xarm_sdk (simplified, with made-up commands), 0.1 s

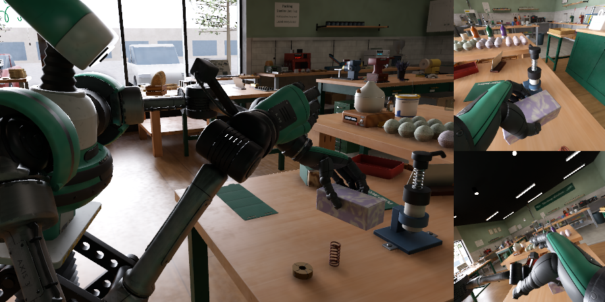R 476 -138 1175, -2 98 -19, 90 10 43, 96, tips 15 -12 123, 21 106 124, 4 106 125, -13 107 122, -28 104 102. L 659 -52 960, 28 -51 -82, -91 -40 -6, 55, tips 15 -12 125, 21 -83 125, 4 -81 125, -13 -78 121, -27 -88 110. Base. Camera 375 -750 1269, 3 96 -27, 100 -4 -2
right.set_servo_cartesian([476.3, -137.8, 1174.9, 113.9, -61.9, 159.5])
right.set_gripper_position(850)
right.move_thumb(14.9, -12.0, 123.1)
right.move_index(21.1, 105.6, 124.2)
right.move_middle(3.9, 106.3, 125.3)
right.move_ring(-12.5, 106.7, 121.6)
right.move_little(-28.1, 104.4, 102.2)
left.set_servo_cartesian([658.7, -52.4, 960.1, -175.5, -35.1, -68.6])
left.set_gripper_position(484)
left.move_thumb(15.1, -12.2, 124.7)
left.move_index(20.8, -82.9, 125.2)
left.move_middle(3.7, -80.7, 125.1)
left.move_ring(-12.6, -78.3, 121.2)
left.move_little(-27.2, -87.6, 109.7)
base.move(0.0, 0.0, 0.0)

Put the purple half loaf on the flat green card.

right.set_servo_cartesian([476.0, -137.6, 1175.1, 113.9, -61.8, 159.5])
left.set_servo_cartesian([658.3, -53.0, 964.6, -175.5, -35.2, -68.7])
left.set_gripper_position(353)
left.move_thumb(17.5, -44.3, 117.5)
left.move_index(20.8, -64.5, 122.5)
left.move_middle(4.0, -69.4, 122.5)
left.move_ring(-12.3, -73.8, 120.6)
left.move_little(-27.3, -88.6, 109.7)
